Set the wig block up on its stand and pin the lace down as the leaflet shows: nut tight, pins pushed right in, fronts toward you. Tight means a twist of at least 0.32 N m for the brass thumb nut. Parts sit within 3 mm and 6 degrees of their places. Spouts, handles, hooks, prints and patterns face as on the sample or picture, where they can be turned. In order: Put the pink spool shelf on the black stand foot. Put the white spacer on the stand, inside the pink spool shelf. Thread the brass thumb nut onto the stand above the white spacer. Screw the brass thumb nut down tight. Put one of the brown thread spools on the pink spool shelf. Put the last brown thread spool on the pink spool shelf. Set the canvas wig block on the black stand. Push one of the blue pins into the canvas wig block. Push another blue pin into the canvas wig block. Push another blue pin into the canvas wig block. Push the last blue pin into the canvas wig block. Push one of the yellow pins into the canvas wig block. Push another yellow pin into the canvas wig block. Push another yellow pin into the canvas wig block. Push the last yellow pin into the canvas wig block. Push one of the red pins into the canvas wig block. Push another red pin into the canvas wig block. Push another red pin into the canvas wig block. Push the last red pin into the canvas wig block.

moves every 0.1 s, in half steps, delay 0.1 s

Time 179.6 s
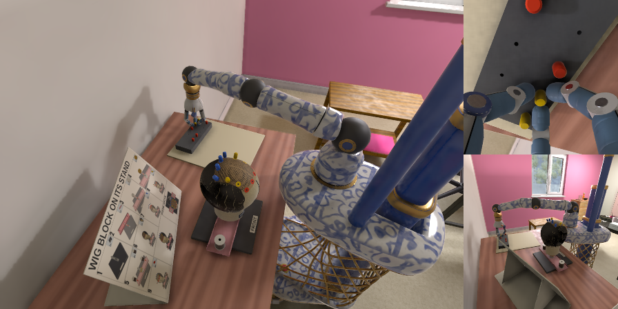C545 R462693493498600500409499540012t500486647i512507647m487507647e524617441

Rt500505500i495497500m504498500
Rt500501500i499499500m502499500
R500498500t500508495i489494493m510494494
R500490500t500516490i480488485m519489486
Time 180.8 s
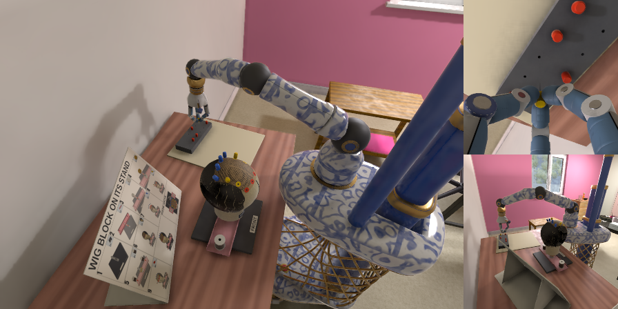C545 R469680484497600504404496527005t500490646i508505646m490505646e523596427

R551444421510468497500
R550440418510466497500
R546440419510466497500
R542440420511468495500e560430429
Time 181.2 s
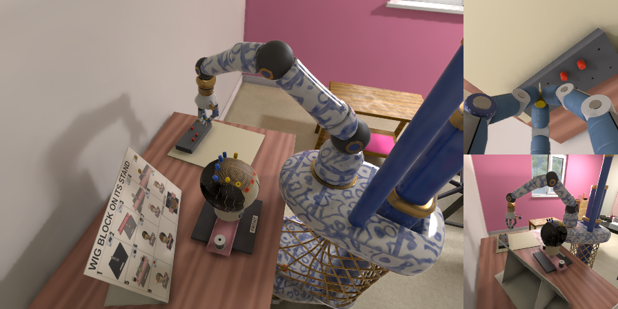C545 R481666465494599512400494499005t500490646i508505646m490505646e535568405

R538438421511466495500e565436432
R535436418511466495500
R535436418511468495500
R533438417510468493500
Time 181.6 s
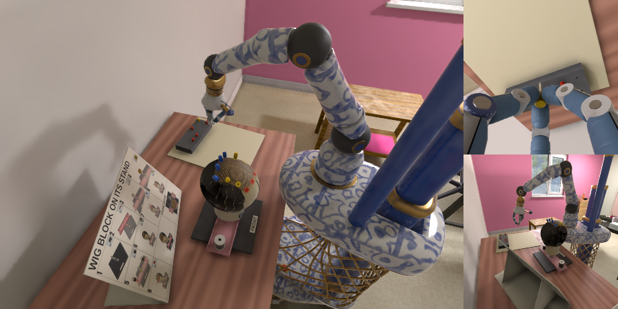C545 R488654450493598518403498477005t500490646i508505646m490505646e547558395

R530438415512468492500
R528438416512468492500
R527438416512468492500
R525438413512468492500
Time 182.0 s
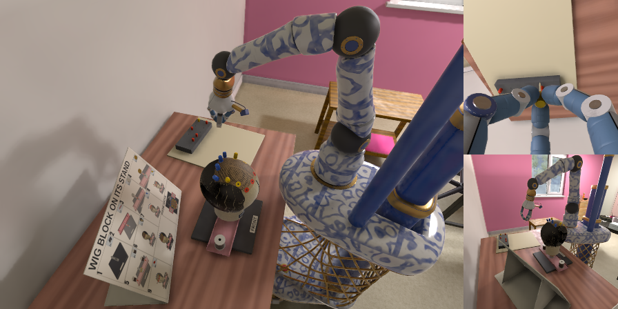C545 R495641432492597525412505453005t500490646i508505646m490505646e567548389

R525440411512468492500
R523442411512468492500
R520444410514470490500
R519446406514470490500
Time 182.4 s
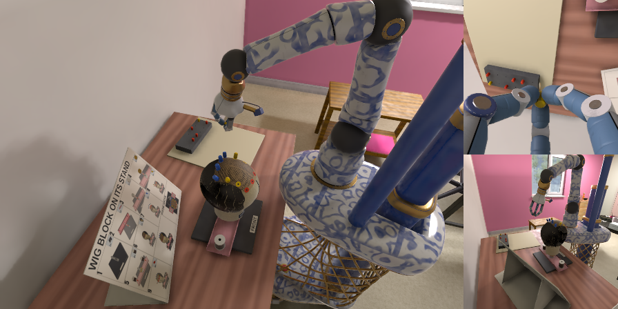C545 R501629412490594531426515434005t500490646i508505646m490505646e583543394

R519452404514470490500
R519456400514470490500
R516460397513470488500
R514468397513470488500
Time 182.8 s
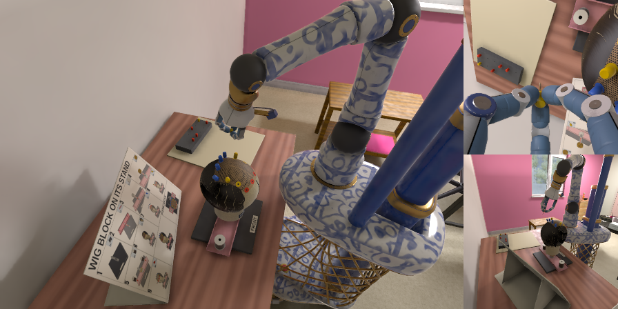C545 R506619391489592539445527421005t500490646i508505646m490505646e587542395

R514478395513470488500
R514490397513470488500
R513500400511472488500e487512437
R512514404511474488500
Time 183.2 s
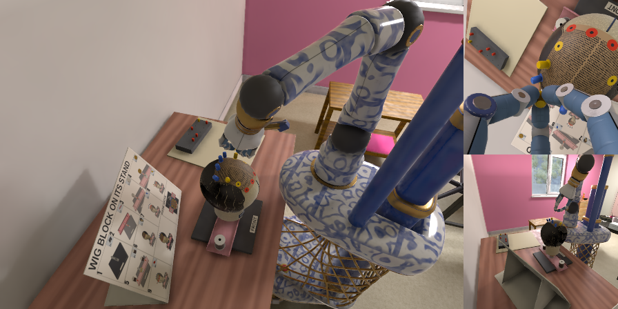C545 R509615366488588546470541414005t500490646i508505646m490505646e584544382

R513526412511476488500
R510536430509478489500
R507536450508482491500
R504528474503490495500
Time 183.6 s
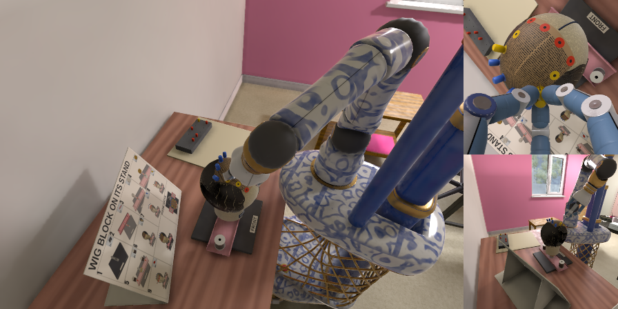C545 R512621352487585550486549414005t500490646i508505646m490505646e582547371

R501520491501496497500
hold
R499502503
hold
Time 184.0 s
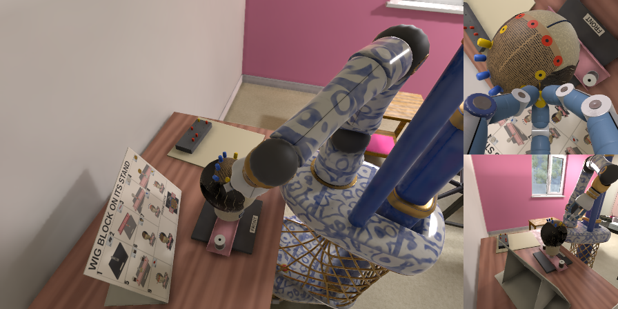C545 R512624349487585551490550414005t500490646i508505646m490505646e581549368

hold
R501504504
R502508506
R500510508497500499500
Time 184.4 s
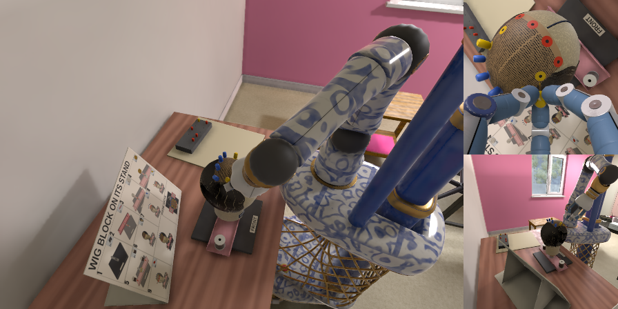C545 R512625350487585551490550414005t500490646i508505646m490505646e581549368

R499512511
R499512509
R500508506
hold
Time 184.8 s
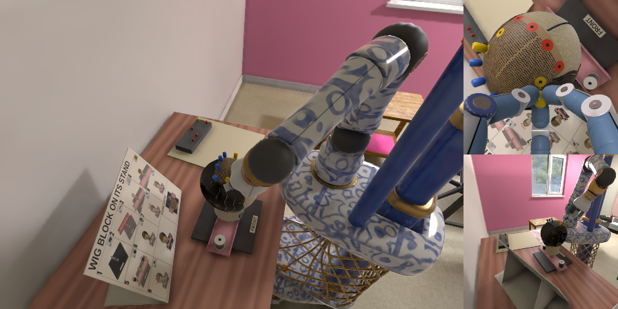C545 R512628352487586550490549414005t500490646i508505646m490505646e580549369

hold
hold
R499502503t500523485i472483476m528484477
R498504507498500501500t500526482i469481471m532482472
R498502513496500499500i468481471
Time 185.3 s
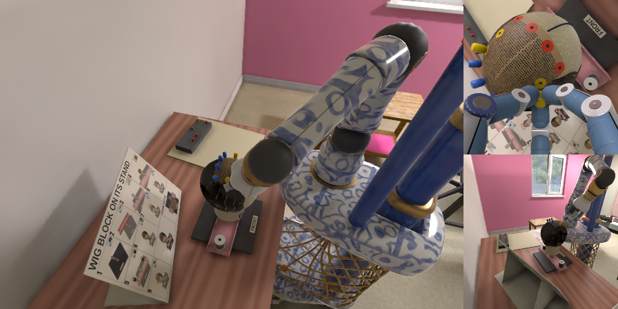C545 R512628352487586550490549413005t500490646i508505646m490505646e580549369

R498502515496500499500i468481470m532482471
R498506515496500499500
R498508513496500499500
R497512511
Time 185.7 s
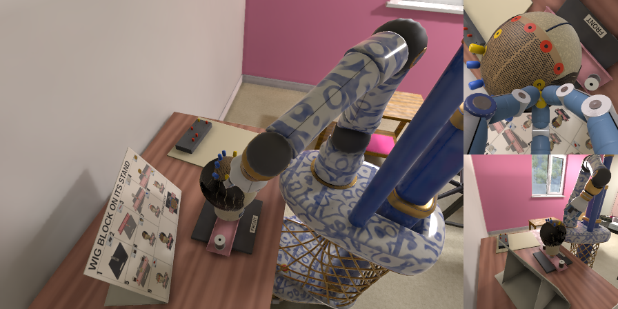C545 R511629355488587547491546412004t500490645i508505646m491505645e581547372

R497514511
R497516511
R497518511
R497518509
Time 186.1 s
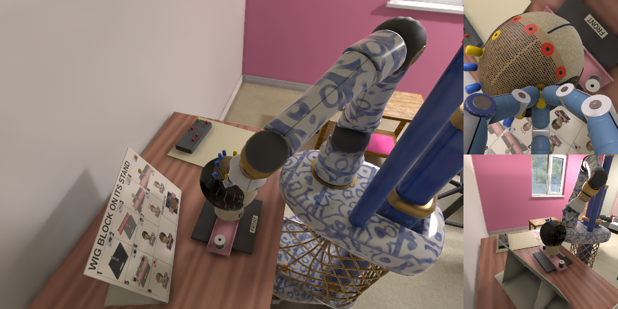C545 R511631357488588546491545411004t500490645i508505646m491505645e581547372

R497518509
R497518511
R497516511
R499508504
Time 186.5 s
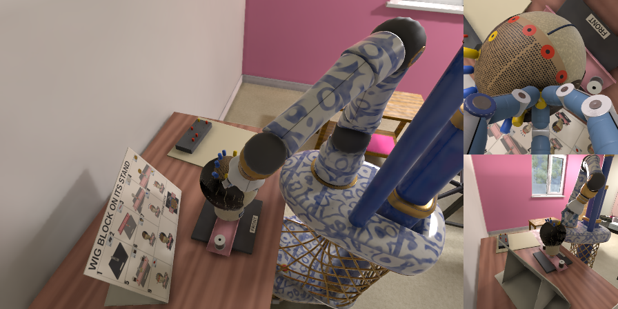C545 R511633358487588546491545411004t500490645i508505646m491505645e580547372

R501498496
R501498489506502498500
R503502482509500501500
R502502485507500502500
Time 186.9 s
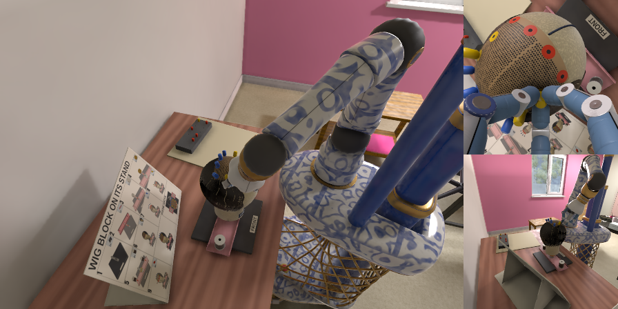C545 R511633356488586549490548413004t500490645i508505646m491505645e580549370

hold
hold
hold
Rt500520488i474485480m525486481
Rt500507497i490494495m509495495
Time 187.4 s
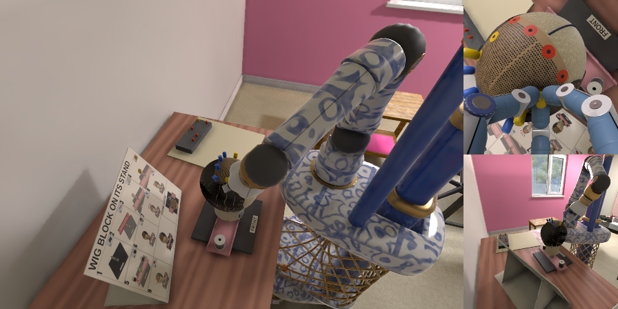C545 R511633355487585551490550414006t500489646i509505647m490506646e579549369

Rt500499500i501500500m499500500
Ri501500500m499500500
Rt500499499i501501499m499501499
Rt500498499i501501499m499501499
Rt500495499i505503499m496503499
R500498500t500494501i507504500m495503501
R501492497i505503500m496502501
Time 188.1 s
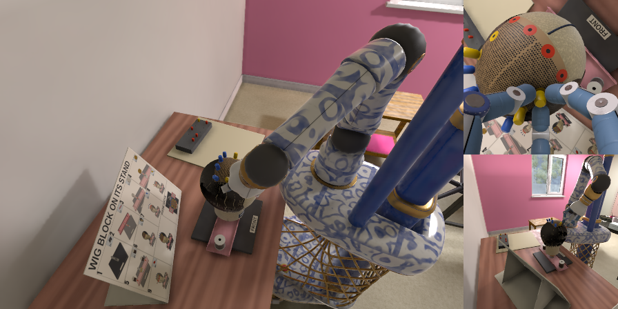C545 R511633355487585551490550414017t500484645i514508646m485508645e579549369

R502486493i503501501
R503474491
R503462491
R501456496m500500501
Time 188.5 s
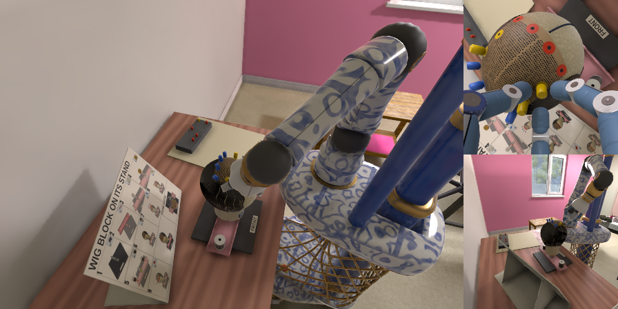C545 R512629353487585550490550414022t500481646i517510647m484509646e580549369

R499456498
R500466500
R501480502
R501490502
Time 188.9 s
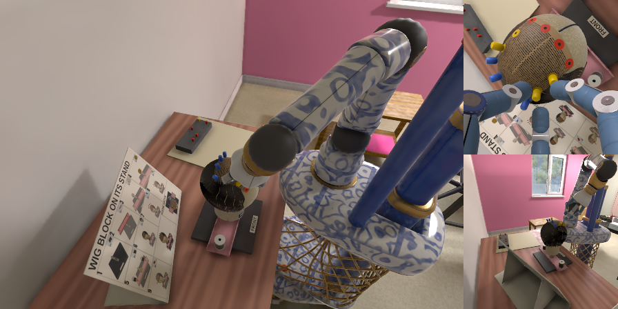C545 R512620353487585550490549414022t500481646i517509647m484509647e581548371

hold
R500500500
hold
B500499500
R500500500 B500493500
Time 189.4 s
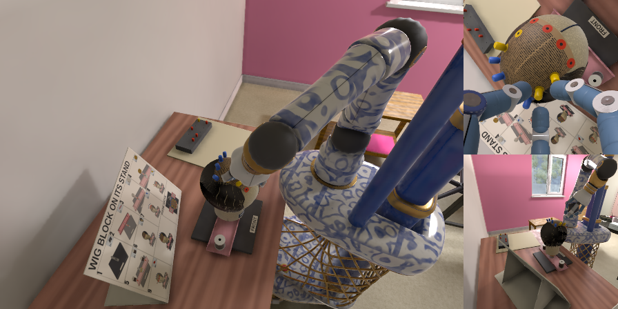C545 R512620353487585551490550414022t500481646i517509647m484509647e581547372

B501481500
B502467501
B502457501
B502451501
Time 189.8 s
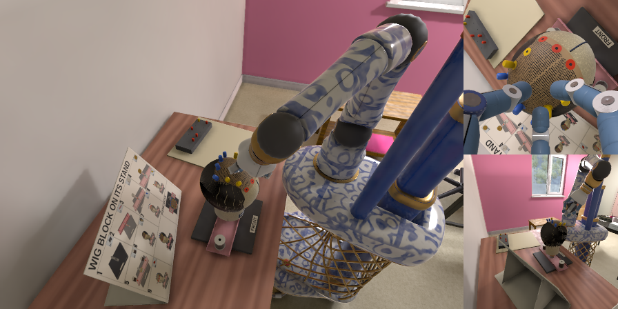C545 R517620362487585551490550414022t500481646i517509647m484509647e585548378

B503448502
B503449502
B502455501
B502464501
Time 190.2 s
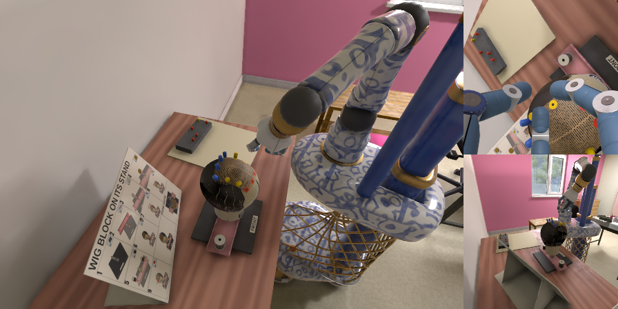C545 R528620381487585550490550414022t500481646i517509647m484509647e596547397

B501476501
B501489500
hold
hold
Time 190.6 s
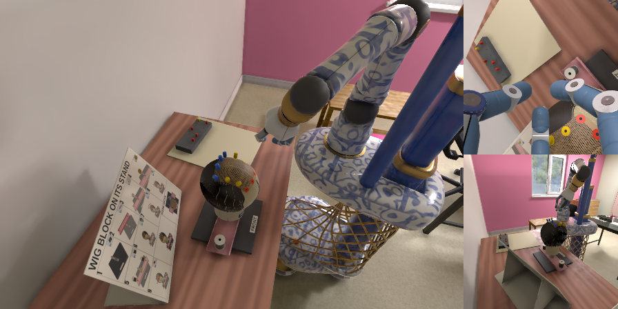C545 R533620388487585550490550414022t500481646i517509647m484509647e602547407

hold
hold
hold
hold
R496504507
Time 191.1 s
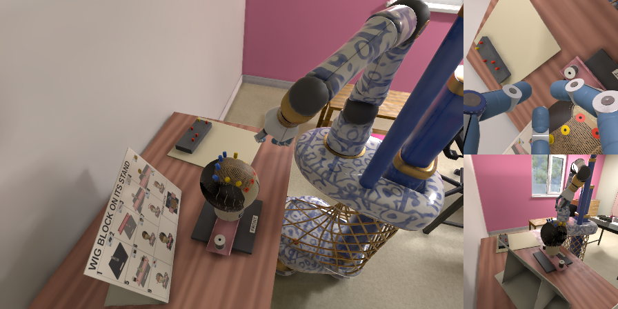C545 R533620388487585551490550414022t500481646i517509647m484509647e602547407

R491508517498502501500
R481516535494504502500
R471524550492506502500
R462534568490508503500
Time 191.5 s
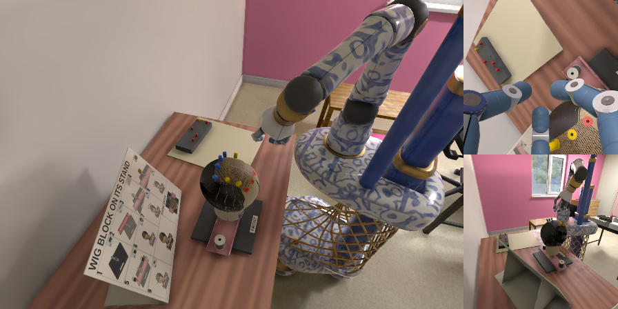C545 R530623393488587549488547413022t500481646i517509647m484509647e601547409

R455540578489508503500
R453542585489508503500
R452542583489510503500
R450544584487510504500
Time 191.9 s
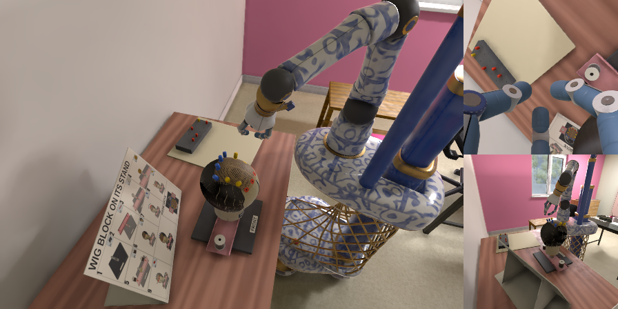C545 R521631408489590543482541410022t500481646i517509647m484509647e598547413

R451544586487508504500
R451544588489510503500e460512499
R451544586489510503500
R448544584486510502500
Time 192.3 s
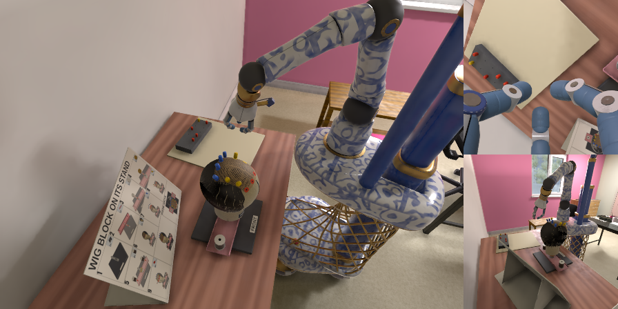C545 R509642428490593534473531409022t500481646i517509647m484509647e587550414

R449544586486510502500
R451544586489510503500
R453544585489510503500
R451544586488510502500
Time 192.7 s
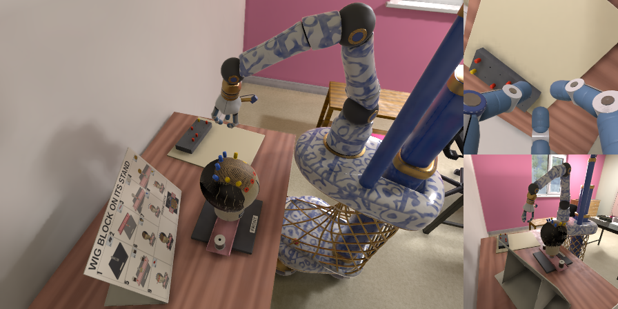C545 R499651445492596527467523408022t500481646i517509647m484509647e576554417

R449544586488510502500
R448546584488510502500e433548547
R450546584488510502500e436554551
R450546584488510502500e439558560
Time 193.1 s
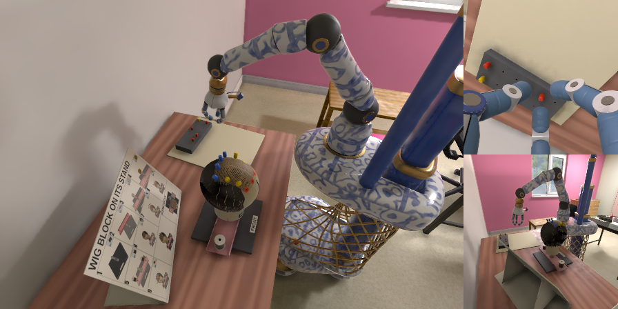C545 R488661463493598518459514410022t500481646i517509647m484509647e561563427

R450546584488510502500e444566569
R451546586488510502500e447574572
R450546584488510502500
R449544582488510502500
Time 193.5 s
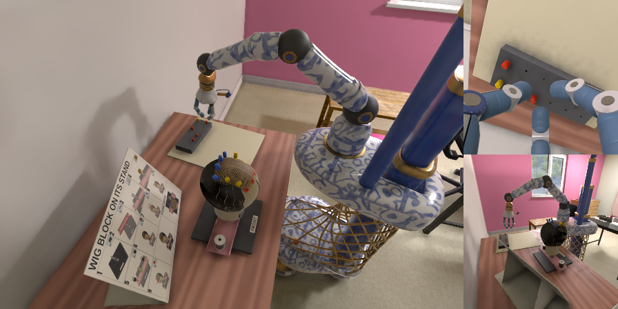C545 R477671482495599510452506412022t500481646i517509647m484509647e548578441

R452542577490510501500
R461536564492508500500
R470530547494506502500
R485524525
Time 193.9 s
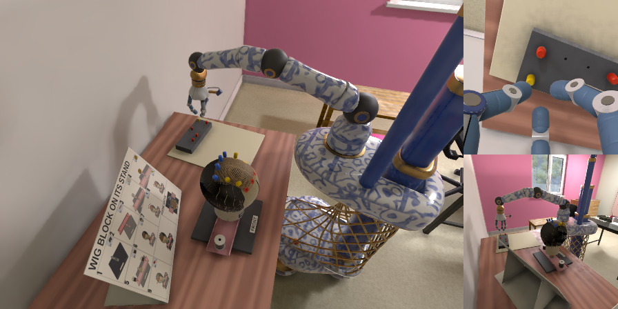C545 R468680498496600503446500416022t500481646i517509647m484509647e540601458

R496522507499500502500
R498512499
hold
hold
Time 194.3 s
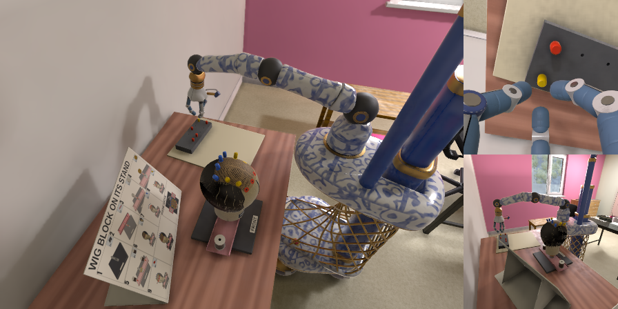C545 R466684501495600501445498417022t500481646i517509647m484509647e540609463

hold
hold
R502508499
R502518499
R499528498
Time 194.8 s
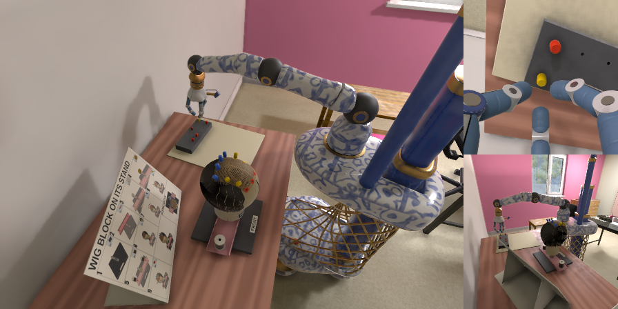C545 R466685501495600501445498417022t500481646i517509647m484509647e540609463

R499534498499500498500
R500530500
R501522502
hold
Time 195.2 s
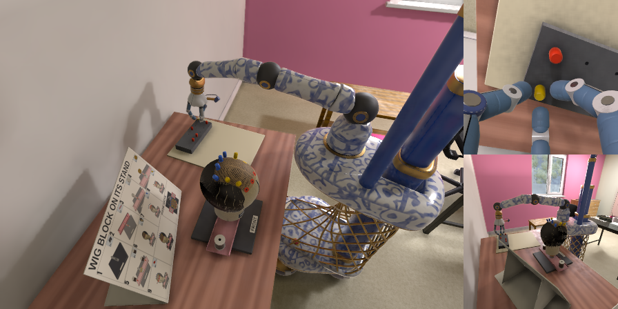C545 R466692501496600501445498417022t500481646i517509647m484509647e539614463

R500502500
hold
hold
Rt500505500i495498500m505497500
hold
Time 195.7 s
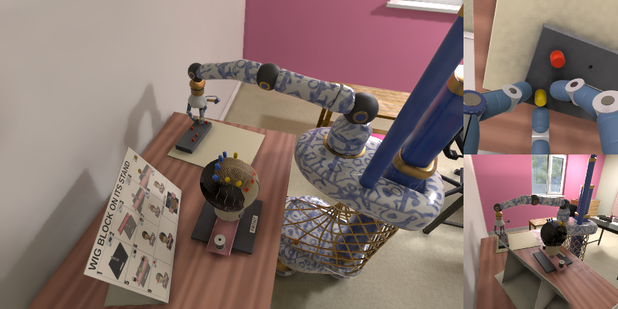C545 R466693501496600501445498417022t500481646i517509647m484509647e539614463

Rt500505500i495497500m505497500
Rt500505500i495497500m505497500
Rt500505500i495497500m505497500
Rt500503500i495497499m506497499
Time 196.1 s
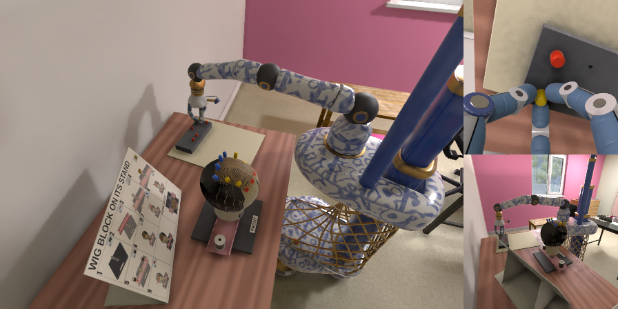C545 R466693501496600501445498417009t500488647i511507648m489506648e539614463

Rt500507496i490494494m511494493
R500500500t500515491i481489486m520489485
R500490500t500521486i473485478m526485478
R500478500t500520487i474485480m525486480
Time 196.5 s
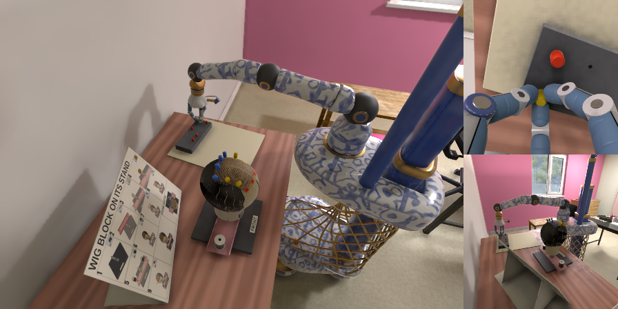C545 R466692501496600501445498417006t500489646i510506647m491505646e539614463

R501466498t500519488
R502460493501502502500
R510462476497506503500
R520468456495512504500
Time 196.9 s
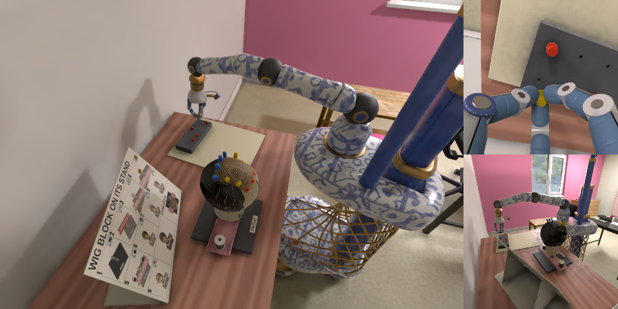C545 R466685500495600501444498417005t500490646i510506646m491504646e540608462

R529464437493516504500
R536456425491518505500e528402439
R540454417491520505500
R543452414489522505500
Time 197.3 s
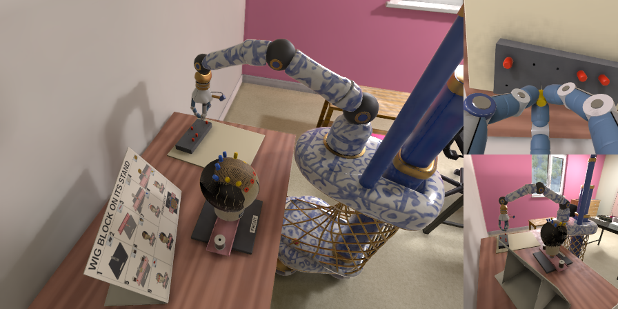C545 R472677485490599496434491425005t500490646i510506646m491504646e544588452

R545450413487524506500
R546450415487522504500
R547450415487522504500
R548448417487522504500
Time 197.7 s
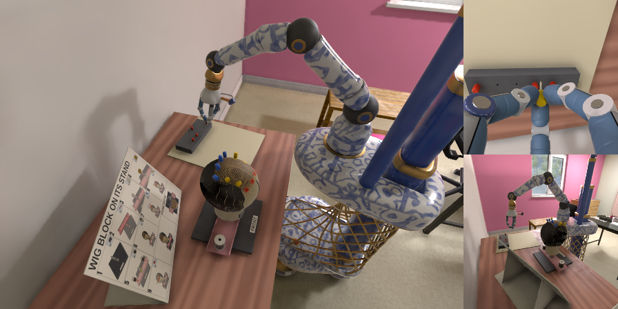C545 R482666466484598490423481439005t500490646i510506646m491504646e555569441

R551448418486522502500
R551450420486522502500
R549452419486520502500
R546452415486520502500
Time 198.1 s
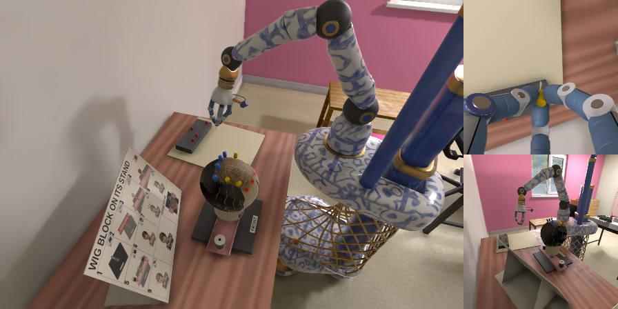C545 R494654446478596483414473456005t500490646i510506646m491504646e575553433

R545452413486522502500
R543454414484520503500
R541454413484520501500
R538456411484520501500
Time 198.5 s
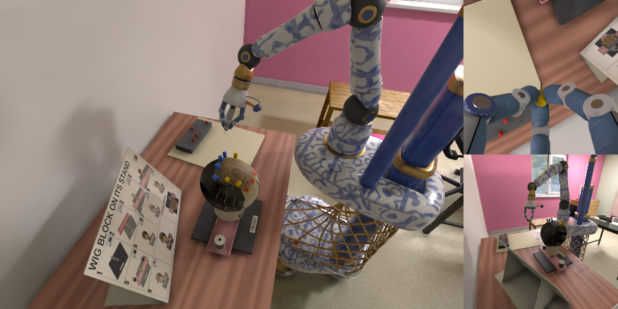C545 R503645429473594478410467472005t500490646i510506646m491504646e588547431

R539456409484520501500m525487481
R539456409484520501500
R539456409484520501500
R538458409483520499500
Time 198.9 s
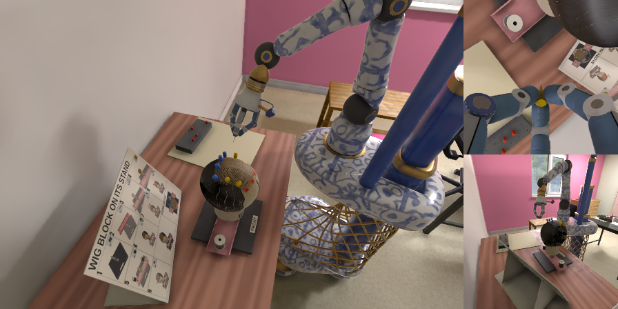C545 R511635409468590472407464490005t500490646i510506646m491505646e603543431

R536458410483518499500
R532462413484518501500
R530468426485516500500
R523474443489512499500
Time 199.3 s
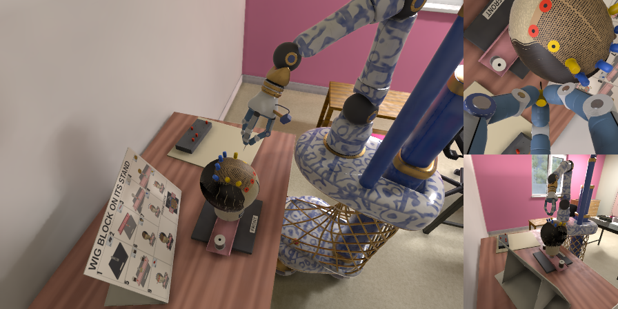C545 R520625388463587466407464509005t500490646i510506646m491505646e615542434

R512488463493506498500
R502500479496504499500
R499504490
hold
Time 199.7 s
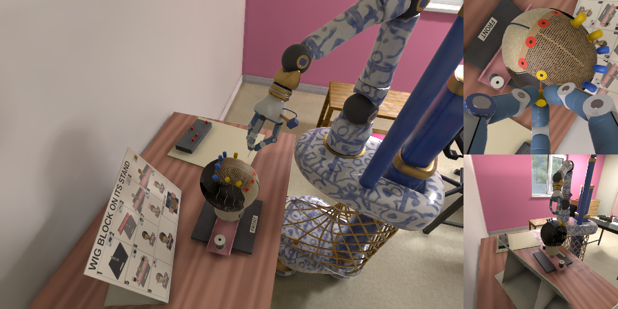C545 R521624382462586465407465514005t500490646i510506646m491505646e615542434

hold
Ri475484480m525488482
hold
R498504501498498501500
R496508499496498501500
